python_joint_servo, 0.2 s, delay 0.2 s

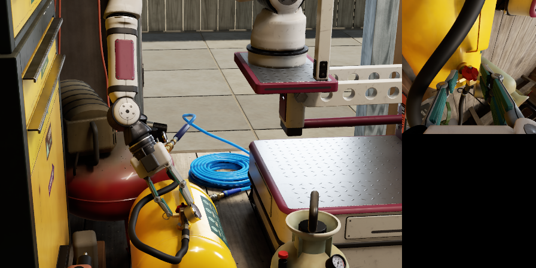R joints -9 78 30 95 0 30 -64, 675 345 314, -48 33 -81, -86 -2 51, 44. Torso joints 67. Camera 782 1772 1015, -11 -93 -34, -99 11 0
arm.servo_j([-0.159, 1.367, 0.519, 1.661, -0.003, 0.527, -1.122])
arm.gripper.move(0.044)
torso.move(0.067)

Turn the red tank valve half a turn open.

arm.servo_j([-0.169, 1.389, 0.520, 1.654, -0.005, 0.510, -1.124])
